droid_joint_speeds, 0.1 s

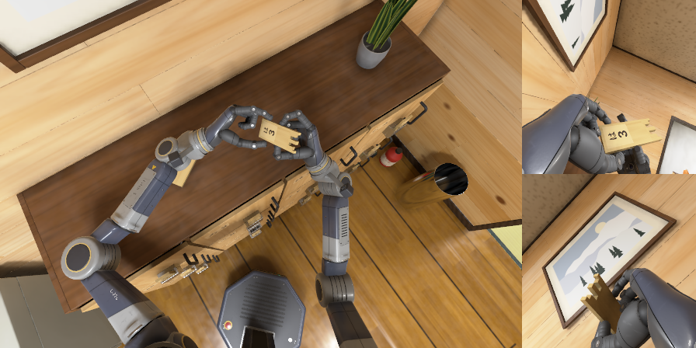R joints -19 50 5 62 121 -48 -28, 589 107 1470, -22 91 34, 79 -4 61, 25, tips 16 19 106, 16 75 108, 6 45 63, -10 43 56, -22 42 50. L joints 53 83 -84 73 15 42 131, 603 135 1454, 0 -100 -6, -80 4 -60, 30, tips 15 -15 124, 15 -77 125, 6 -43 74, -10 -40 66, -21 -40 59. Torso joints 784. Camera 326 88 2035, 28 5 -96, 21 -98 1

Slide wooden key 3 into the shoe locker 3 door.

[0.00, 0.00, 0.00, 0.00, 0.00, 0.00, 0.00, 0.89, 0.000, 0.000, 0.000, 0.000, 0.000, 0.000, 0.000, 0.000, 0.000, 0.000, 0.000, 0.000, 0.000, 0.000, 0.000, 0.00, 0.00, 0.00, 0.00, 0.00, 0.00, 0.00, 0.74, 0.000, 0.000, 0.000, 0.000, 0.012, 0.000, 0.000, 0.000, 0.000, 0.000, 0.000, 0.000, 0.000, 0.000, 0.000, 0.000]
